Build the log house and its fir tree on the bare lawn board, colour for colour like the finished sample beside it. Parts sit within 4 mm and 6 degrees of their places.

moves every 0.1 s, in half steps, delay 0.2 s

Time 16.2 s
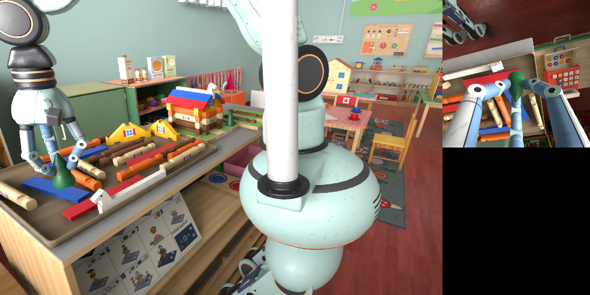C523 R427555362500600500403500478022t500480647i516509647m484509647e493442388

R549474590501508498500
R550484593501510498500
R549490595503512499500
R551492596503510499500
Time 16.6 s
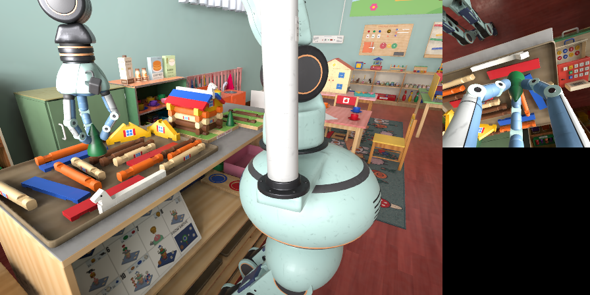C523 R437549381500600500401500484022t500480647i516509647m484509647e506434398

R550492593502510501500
R551492596502512501500
R551492596501510498500
R550492593501510498500
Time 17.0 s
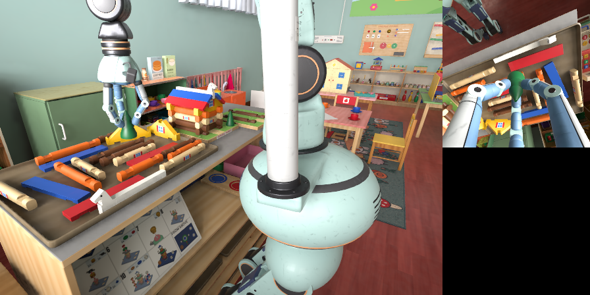C523 R448547402499600500400499492022t500480647i516509647m484509647e517430404

R548492592503510499500
R550492593503510499500
R550492593503512499500
R552492594503512499500
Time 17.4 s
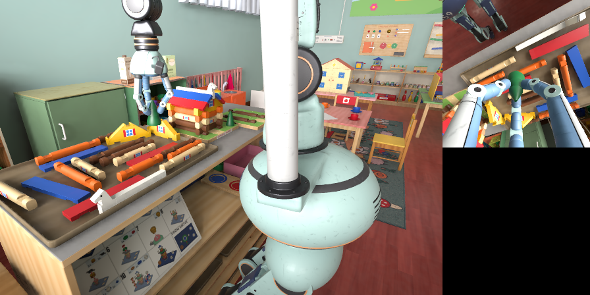C523 R461545425499600500400499501022t500480647i516509647m484509647e526428406

R553492592503510499500
R555492591503510499500
R556492589503510499500
R557492588503510499500
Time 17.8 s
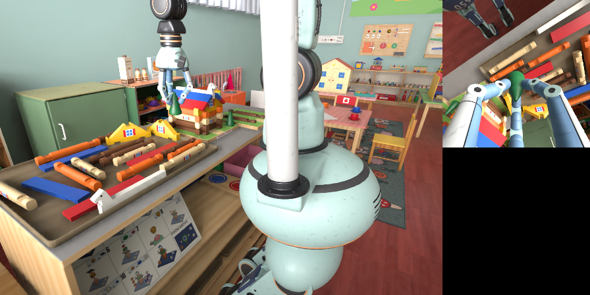C523 R473543446499600501400499509022t500480647i516509647m484509647e531427406

R560492587503510499500
R563492589501512498500
R564492587501512498500
R565494585503510499500
